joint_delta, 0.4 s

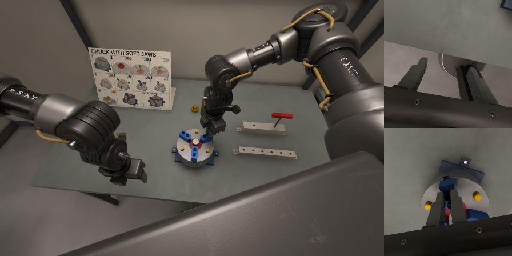R joints 95 29 -115 118 -66 -7 79, 439 -198 950, 1 3 -100, -99 -12 -1, 11. L joints 97 11 -114 136 -69 -11 9, 332 121 973, 0 0 -100, -38 -92 0, 69. Torso joints 825. Base. Head -17 56. Camera 119 -20 1509, 54 -17 -82, -30 -96 0

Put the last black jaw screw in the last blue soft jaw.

R492504499496507493491489 L500501500498500501498500 B500500500
